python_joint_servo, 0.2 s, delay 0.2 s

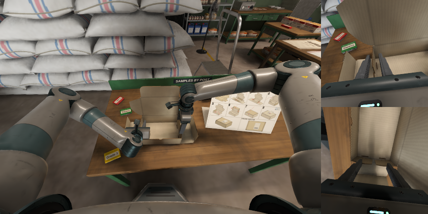R joints 90 32 -110 119 79 -72 -2, 497 -120 89, 1 0 -100, 100 1 1, 88. L joints 75 26 -127 134 1 -102 123, 528 122 65, 82 1 -57, 1 -100 0, 30. Torso joints 751. Base. Head 0 49. Camera 131 0 674, 66 0 -75, 0 -100 0
right.servo_j([1.568, 0.556, -1.918, 2.071, 1.380, -1.264, -0.034])
right.gripper.move(0.088)
left.servo_j([1.301, 0.449, -2.215, 2.331, 0.016, -1.787, 2.148])
left.gripper.move(0.030)
torso.move(0.751)
base.move(0.000, 0.000, 0.000)
head.move(0.001, 0.852)

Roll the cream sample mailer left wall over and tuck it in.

right.servo_j([1.557, 0.554, -1.922, 2.056, 1.383, -1.256, -0.046])
left.servo_j([1.476, 0.575, -2.040, 2.421, 0.472, -1.551, 2.033])
torso.move(0.750)
head.move(-0.001, 0.850)
